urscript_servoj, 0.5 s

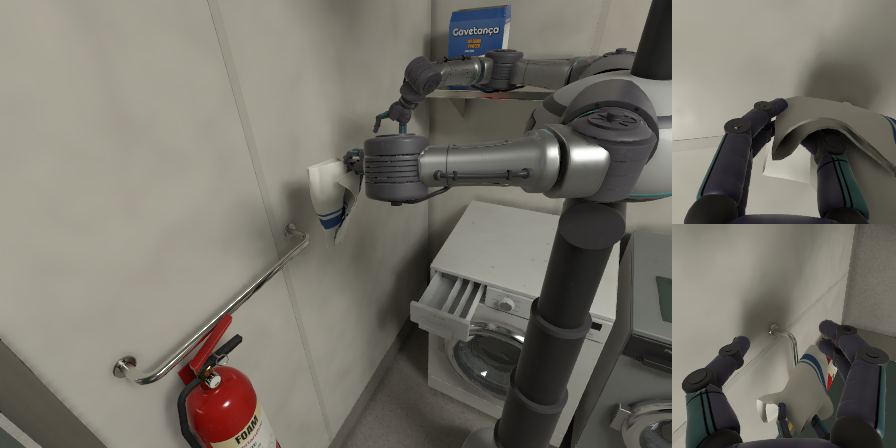R joints 90 30 97 94 -119 -80 -114, 455 -86 1482, 55 5 -83, -83 3 -55, 48, tips 0 -30 96, 8 29 97, -8 29 97. L joints 94 32 66 105 0 52 -73, 478 49 1470, 92 -31 -26, -25 8 -97, 0, tips 0 2 97, 8 -3 98, -8 -2 97. Torso joints 813. Camera 38 680 1803, 53 -65 -54, -82 -56 -13
servoj([1.5660, 0.5225, 1.7007, 1.6453, -2.0725, -1.3897, -1.9869]) # right
rq_move(109) # right
set_thumb([0.000, -0.030, 0.096]) # right
set_index([0.008, 0.029, 0.097]) # right
set_middle([-0.008, 0.029, 0.097]) # right
servoj([1.6386, 0.5538, 1.1542, 1.8338, -0.0027, 0.9079, -1.2820]) # left
rq_move(255) # left
set_thumb([0.000, 0.002, 0.097]) # left
set_index([0.008, -0.003, 0.098]) # left
set_middle([-0.008, -0.002, 0.097]) # left
set_torso([0.813])

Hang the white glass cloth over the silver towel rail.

servoj([1.5717, 0.5271, 1.7008, 1.6569, -2.0677, -1.3956, -1.9813]) # right
rq_move(112) # right
set_thumb([0.000, -0.029, 0.096]) # right
set_thumb([0.000, -0.029, 0.063]) # left
set_index([0.008, 0.027, 0.074]) # left
set_middle([-0.008, 0.025, 0.076]) # left
